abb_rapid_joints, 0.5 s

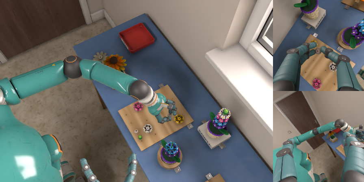R joints 25 59 52 136 -50 67 -76, 311 -222 1218, 35 93 -7, 83 -35 -43, 126, tips 0 -75 146, 12 74 147, -12 74 147. L joints 99 23 -60 71 -117 69 -88, 629 -115 925, 39 -35 -85, -86 -47 -20, 11, tips 0 14 145, 12 -13 146, -12 -15 147. Torso joints 431. Base. Camera 304 -453 2014, 22 42 -88, 83 -55 -5
T_ROB_R: MoveAbsJ [24.8,58.6,51.9,135.7,-50.1,67.2,-75.8], vmax, fine, tool0;
T_ROB_R: g_MoveTo 126.1;
T_ROB_R: Set_thumb [0.0,-74.9,145.6];
T_ROB_R: Set_index [11.5,73.6,146.7];
T_ROB_R: Set_middle [-11.5,73.6,146.7];
T_ROB_L: MoveAbsJ [98.7,23.1,-60.1,70.6,-116.5,68.9,-87.6], vmax, fine, tool0;
T_ROB_L: g_MoveTo 10.6;
T_ROB_L: Set_thumb [0.0,14.1,145.4];
T_ROB_L: Set_index [11.5,-12.7,145.6];
T_ROB_L: Set_middle [-11.5,-14.5,146.6];
Set_torso [430.9];
Set_base [0.0,0.0,0.0];

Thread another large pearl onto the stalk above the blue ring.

T_ROB_L: MoveAbsJ [109.3,16.8,-58.6,71.6,-114.8,77.8,-77.0], vmax, fine, tool0;
T_ROB_L: g_MoveTo 0.0;
T_ROB_L: Set_thumb [0.0,11.0,144.6];
T_ROB_L: Set_index [11.5,-12.6,145.6];
T_ROB_L: Set_middle [-11.5,-9.8,145.7];
Set_base [0.2,0.2,0.0];
